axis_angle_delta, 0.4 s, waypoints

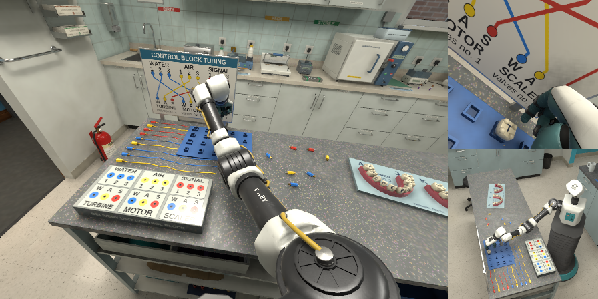R 595 -588 970, -7 -5 -100, 61 -80 0, 31, tips 16 15 124, 15 78 126, 7 44 74, -10 40 66, -22 39 60. Base. Head -46 35. Camera 99 -68 1385, 51 -58 -63, -71 -70 7

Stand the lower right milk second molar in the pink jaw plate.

position: 1.5 -1.9 -1.3; rotation: -0.91 -0.41 0.06 0.3; gripper: 3.0; thumb: 0.0 -0.1 0.0; index: 0.0 0.0 0.0; middle: 0.0 0.0 0.0; ring: 0.0 0.0 0.0; little: 0.0 0.0 0.0
base: 0.0 0.0 0.0
